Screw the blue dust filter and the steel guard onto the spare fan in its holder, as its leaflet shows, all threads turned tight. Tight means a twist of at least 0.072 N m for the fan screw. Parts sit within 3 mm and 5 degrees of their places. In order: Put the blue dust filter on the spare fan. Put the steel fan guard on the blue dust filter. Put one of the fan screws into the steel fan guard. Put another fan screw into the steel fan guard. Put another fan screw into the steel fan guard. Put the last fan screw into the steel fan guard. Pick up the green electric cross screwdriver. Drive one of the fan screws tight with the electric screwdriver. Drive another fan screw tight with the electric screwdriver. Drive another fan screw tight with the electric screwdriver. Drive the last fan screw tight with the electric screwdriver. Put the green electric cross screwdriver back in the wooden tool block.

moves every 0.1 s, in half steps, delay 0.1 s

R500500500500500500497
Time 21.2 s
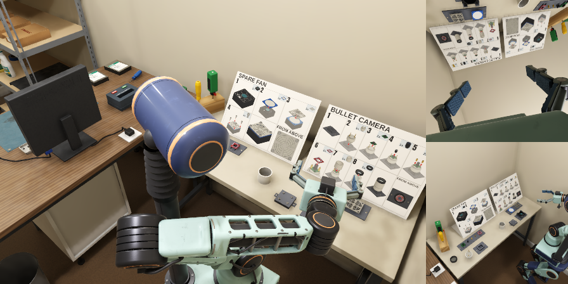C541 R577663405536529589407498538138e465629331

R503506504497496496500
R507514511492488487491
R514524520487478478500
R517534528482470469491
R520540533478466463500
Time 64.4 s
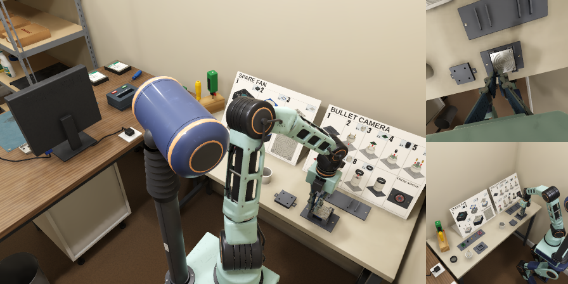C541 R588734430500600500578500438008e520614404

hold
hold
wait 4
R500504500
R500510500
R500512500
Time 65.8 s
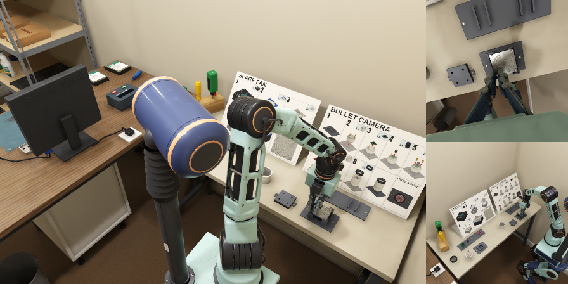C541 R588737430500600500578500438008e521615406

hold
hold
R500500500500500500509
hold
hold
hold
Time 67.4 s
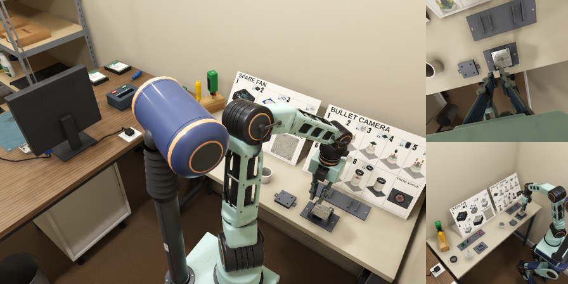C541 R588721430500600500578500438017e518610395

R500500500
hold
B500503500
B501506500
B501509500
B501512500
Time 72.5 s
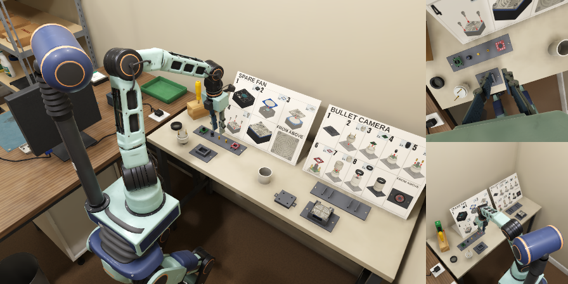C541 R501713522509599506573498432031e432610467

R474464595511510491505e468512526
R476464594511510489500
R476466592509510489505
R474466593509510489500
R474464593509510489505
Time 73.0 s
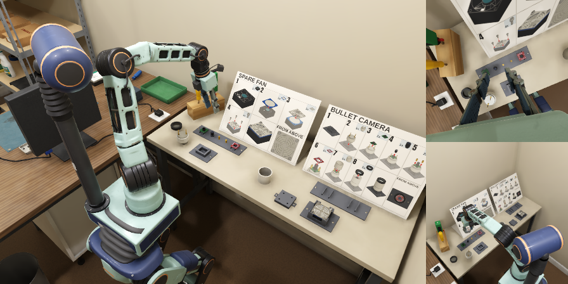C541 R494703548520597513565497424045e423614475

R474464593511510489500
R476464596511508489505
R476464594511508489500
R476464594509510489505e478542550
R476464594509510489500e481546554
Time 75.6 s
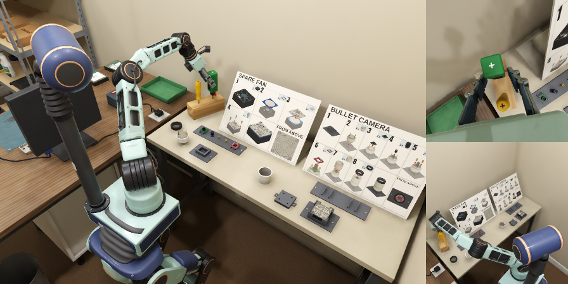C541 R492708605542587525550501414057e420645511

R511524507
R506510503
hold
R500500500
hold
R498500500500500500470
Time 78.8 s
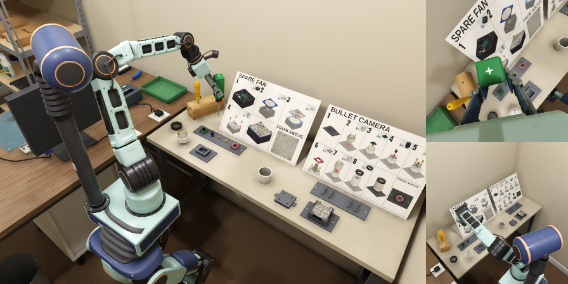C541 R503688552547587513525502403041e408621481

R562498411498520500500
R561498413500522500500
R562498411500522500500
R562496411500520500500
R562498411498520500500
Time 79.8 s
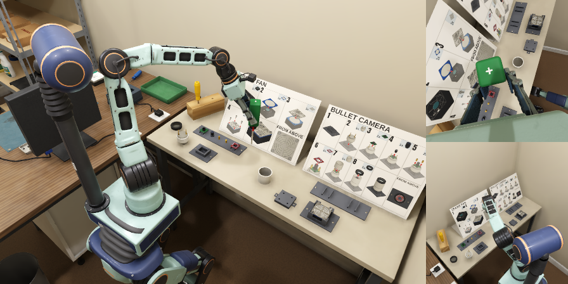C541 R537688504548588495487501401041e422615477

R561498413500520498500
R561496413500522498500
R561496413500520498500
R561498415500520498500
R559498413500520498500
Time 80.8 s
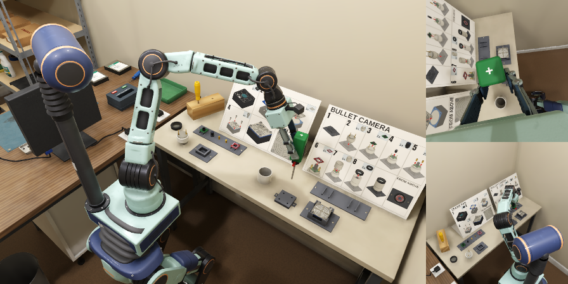C541 R571690455542588477450501413041e455618480

R549524413498516500500e573528499
R544528421498514498500e565528498
R536530436498512498500
R523528463
R508524487500502498500
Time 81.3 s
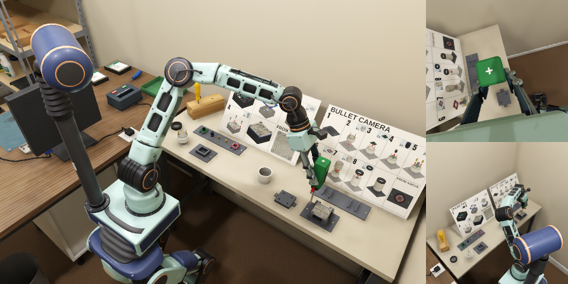C541 R584698432537588470438499422041e474626479

R500510500
hold
hold
hold
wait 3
R499502504
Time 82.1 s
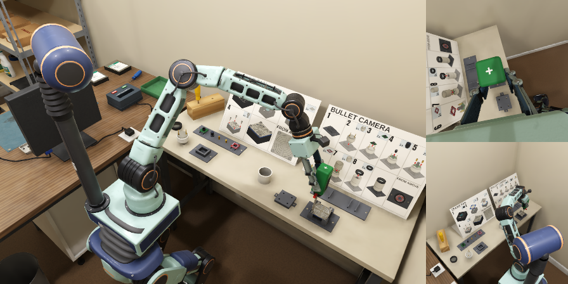C541 R585701431538587469437500422041e476627479

R501506506500500498500
R503508506
R501506504
R500508500
R500510500
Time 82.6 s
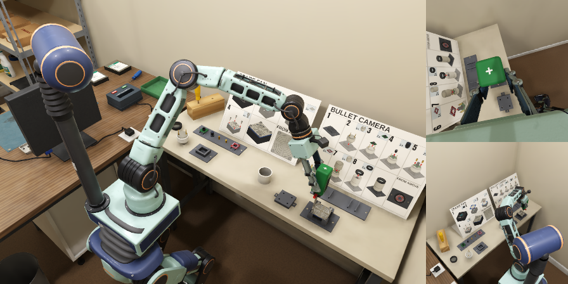C541 R586703432538587469437501422041e476627479

R500510500
R500512500
R500516500
R500518500
hold
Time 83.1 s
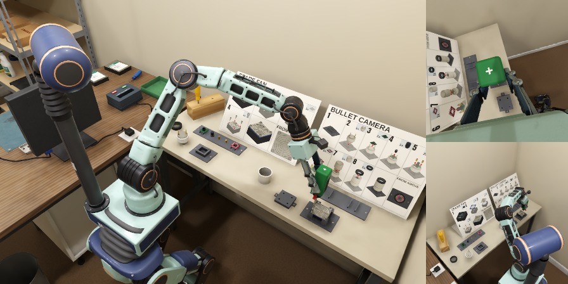C541 R586704432539587470437501422041e477628479

hold
hold
R500518500
hold
hold
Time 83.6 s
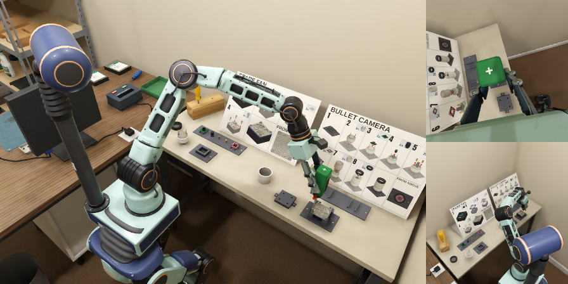C541 R586704432539587469437501422041e477628480

R502518500
hold
R500518500
R500518500
hold
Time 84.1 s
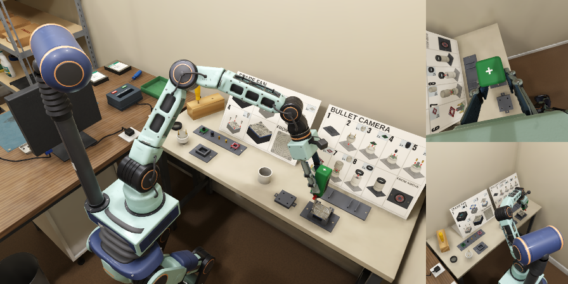C541 R586705432539587469437501422041e477628480

hold
hold
hold
hold
hold
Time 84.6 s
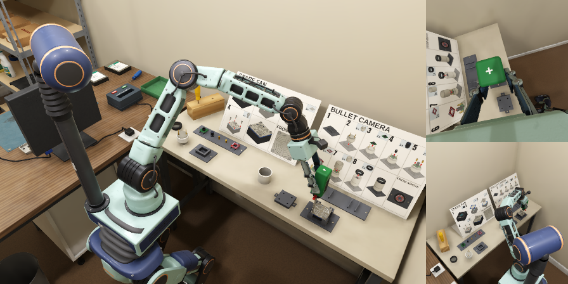C541 R586705432539587469437501422041e477628480

hold
hold
R500516500
hold
hold
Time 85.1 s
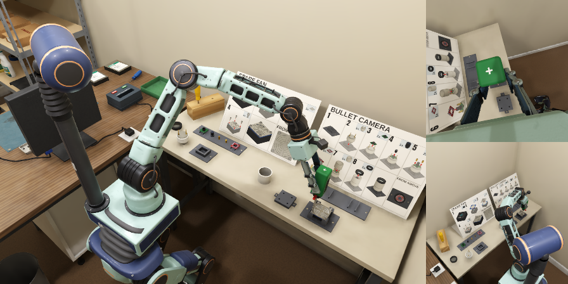C541 R586705432539587470438500421041e477628479

hold
hold
hold
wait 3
R500508500500504500500
R500502500500502500500
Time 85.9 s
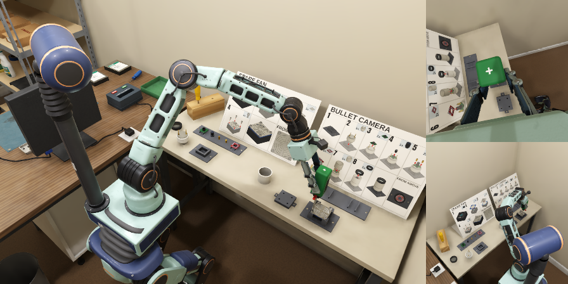C541 R586705432539587470438501421041e477627479

R500500498500494500500
R498496498500490500500
R498482498500492500500
R506468501
R534470504500502500500
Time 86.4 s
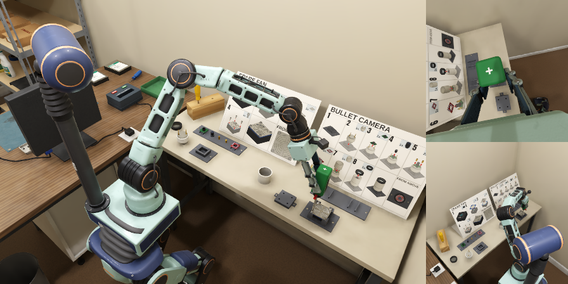C541 R586703432540587472443501418041e475625477

R563482508500508500500
R575494510500510500500
R571500509500508498500
R544508504499506496500
R518512502
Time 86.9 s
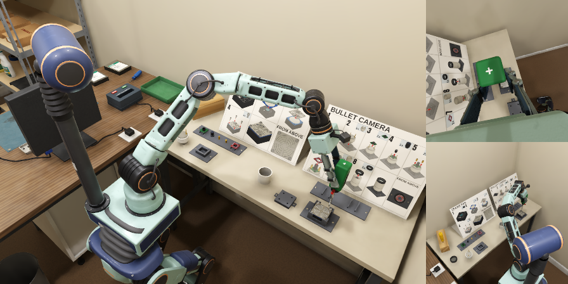C541 R602700434538588469437500422041e489635476

R504506502
hold
hold
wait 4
R500504500
R500510500
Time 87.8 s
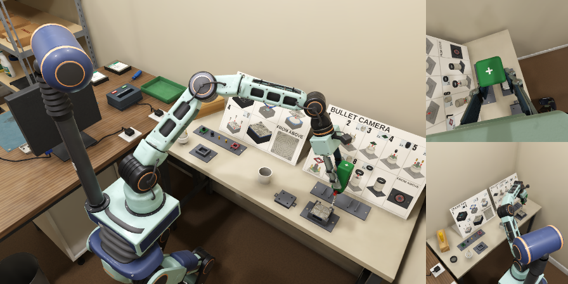C541 R603702434539587469437500423041e491637476

R500512500
R500510500
R500512500
R500516500
R500518500
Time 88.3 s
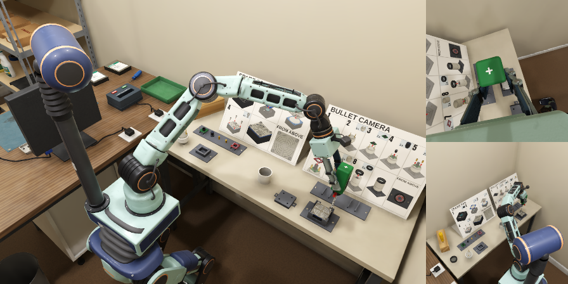C541 R603704434539587469437501423041e491638477

R502520500
R502520500
hold
R502522500
hold
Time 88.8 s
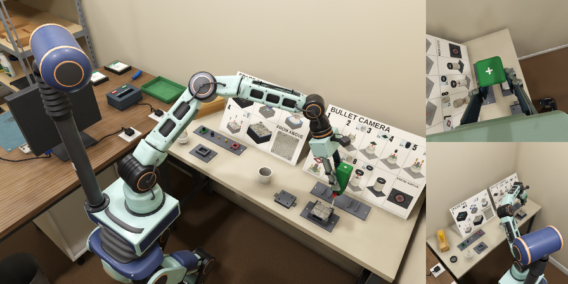C541 R603704434539587469437501423041e491638477

hold
hold
hold
hold
R502522500
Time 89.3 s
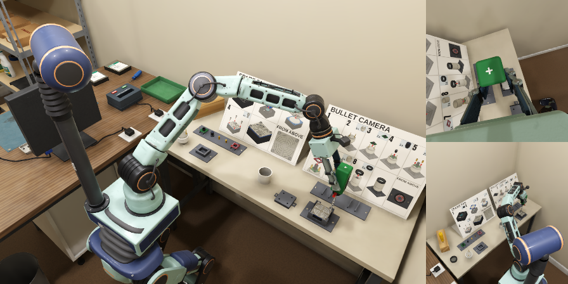C541 R603704434539587469437501422041e491638477

hold
hold
hold
hold
hold
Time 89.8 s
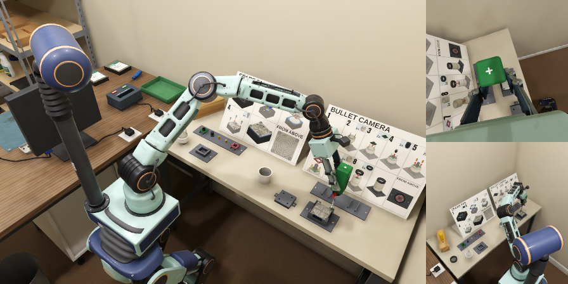C541 R603705434539587469437501423041e491638477

R502518500502500502500
hold
R500518500
hold
hold
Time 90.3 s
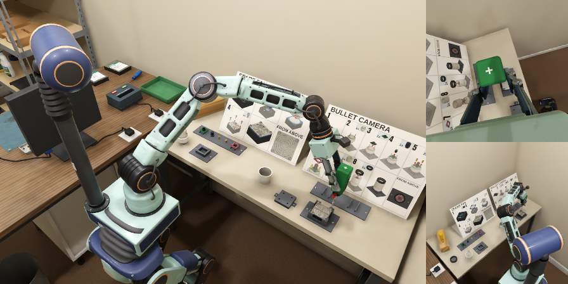C541 R603705434539587469437501422041e491638477

hold
hold
hold
hold
hold
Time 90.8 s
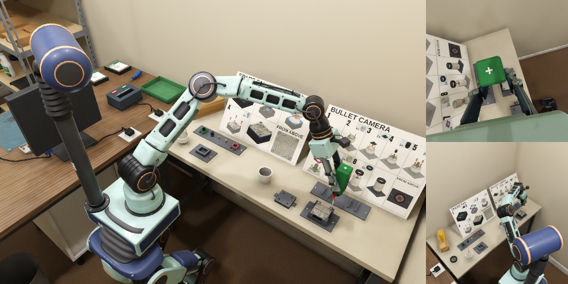C541 R603705434539587469437501422041e491638477

hold
hold
hold
hold
hold
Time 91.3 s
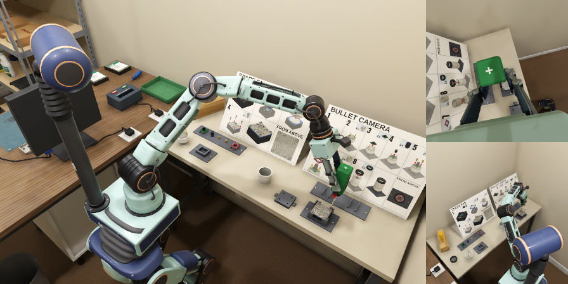C541 R603705434539587469439500421041e491637477

hold
R500510500502504500500
R500502500502500500500
R498500500502494500500
R498496500502488500500e493490495
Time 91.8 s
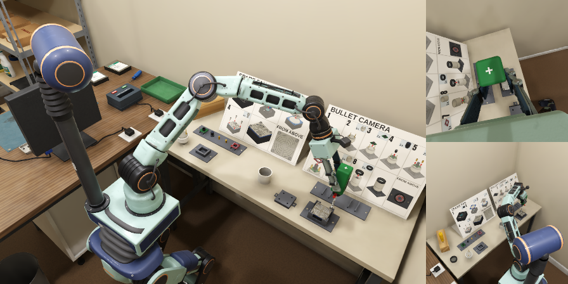C541 R603705434540587470439500420041e491637476

R495478495
R490462487500500500500
R472468464500508500500
R458490448500514500500
R467506458500512500500
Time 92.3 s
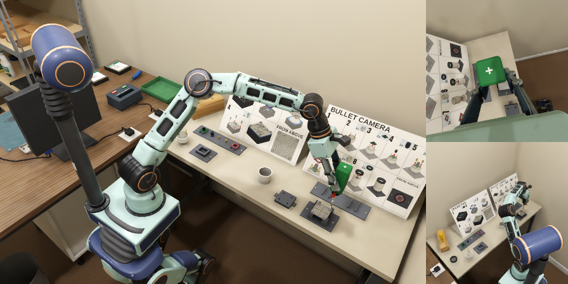C541 R599700428540587471440501420041e488633474

R484512480
hold
R498502498
hold
hold
hold
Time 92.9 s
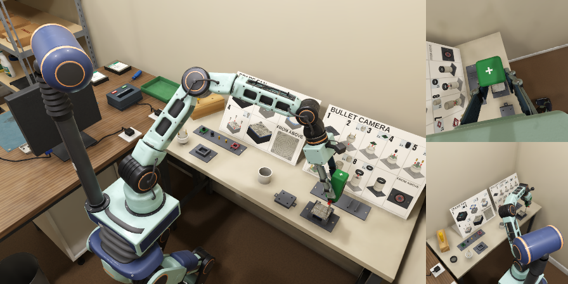C541 R596702424538587470437501422041e486631474

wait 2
R500504500
R500510500
R500512500
R500510500498500498500
R498510500
R500516500
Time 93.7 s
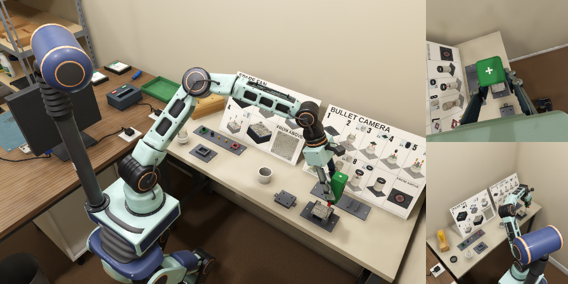C541 R596704424539587469437501422041e487632475

R502518500
R502520500
hold
hold
hold
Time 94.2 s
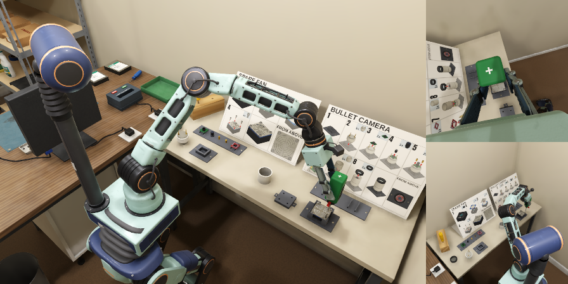C541 R595704424539587469437501422041e486632475

R502520498
hold
hold
R502520500
hold
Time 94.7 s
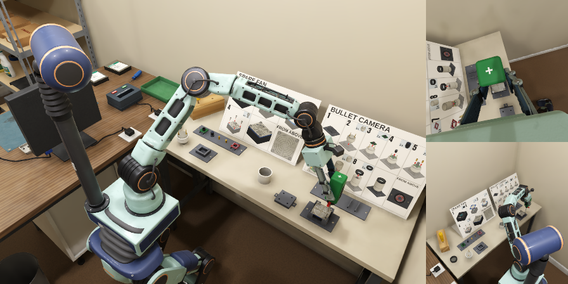C541 R595704424539587469437501422041e486632475

R502522500
hold
hold
hold
hold
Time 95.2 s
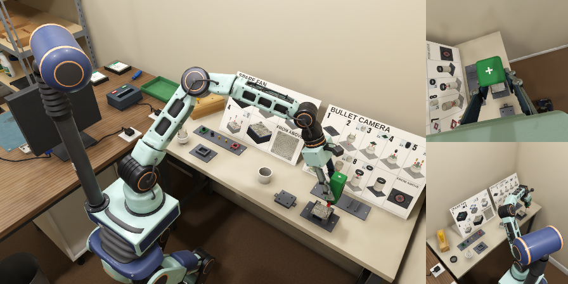C541 R595705424539587469437501422041e486632475

hold
hold
hold
hold
hold
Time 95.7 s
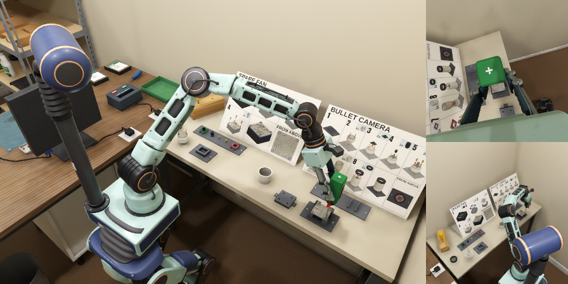C541 R595705424539587469437501422041e486632475

hold
hold
hold
hold
hold
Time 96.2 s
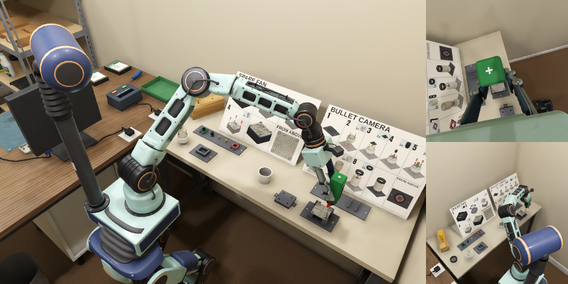C541 R595705424539587469438501422041e486632475

hold
hold
hold
hold
R502508498
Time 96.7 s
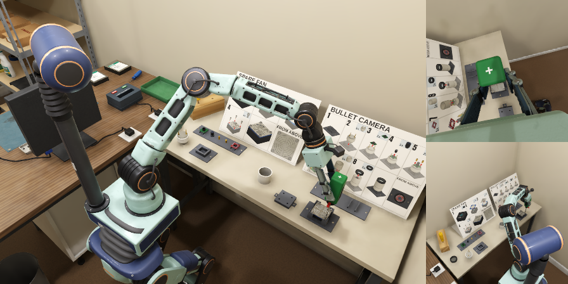C541 R596705424539587470439500421041e487632474

R502502498500502498500
R500500498500496498500
R500496498500490498500
R500484498500490500500
R499470506
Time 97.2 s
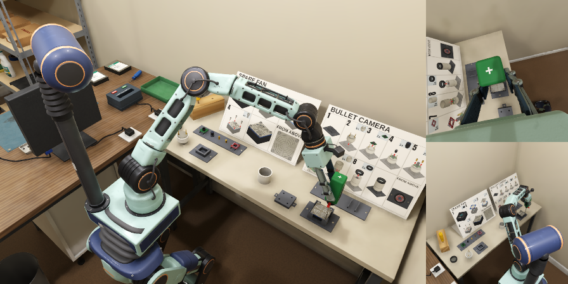C541 R596705424541587471442501419041e485630473

R495472536500502500500
R492482563500508498500
R490492575498512500500
R491498569500510500500
R496506546500506500500
